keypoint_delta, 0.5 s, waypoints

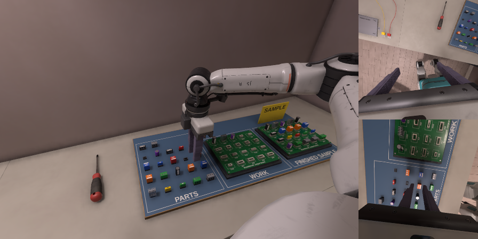R 51 431 425, 0 100 1, 31 1 -95, 30. L -284 126 30, 0 100 0, 74 0 67, 128. Base. Head -42 34. Camera 523, 0 57 82, 100 0 0

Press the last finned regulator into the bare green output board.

R366529392498501499498501499 L500500500 B500500500 E500500
